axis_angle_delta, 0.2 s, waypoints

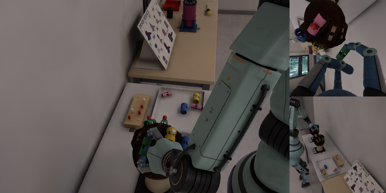R 334 53 277, 46 -64 -62, 87 18 46, 52, tips 0 29 103, 33 18 147, -30 18 147. Base. Camera 223 491 867, 21 -73 -65, -97 -23 -5

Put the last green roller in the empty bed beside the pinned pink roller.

position: -1.3 1.4 -1.7; rotation: -0.78 0.49 0.38 5.8; gripper: 4.8; thumb: 0.0 0.0 0.0; index: -0.3 0.0 -0.1; middle: 0.3 -0.1 0.0
base: 0.0 0.0 0.0
